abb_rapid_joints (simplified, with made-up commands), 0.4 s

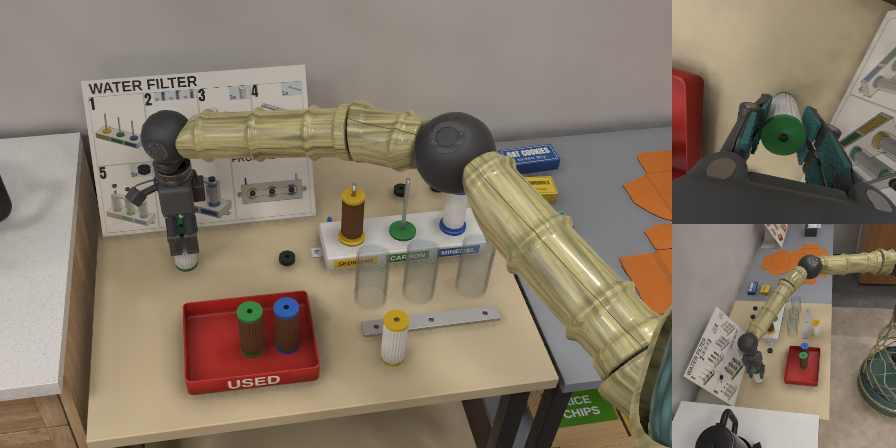R joints 104 22 55 53 119 76 -25, 998 -232 73, 0 0 -100, 75 -66 0, 42. Torso joints 564. Camera 135 426 1132, 44 -57 -70, -78 -63 2
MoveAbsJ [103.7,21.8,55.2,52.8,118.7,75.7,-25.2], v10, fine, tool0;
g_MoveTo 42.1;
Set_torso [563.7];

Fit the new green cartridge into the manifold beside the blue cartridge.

MoveAbsJ [104.1,21.8,55.3,52.9,118.8,76.1,-25.1], v10, fine, tool0;
g_MoveTo 28.6;
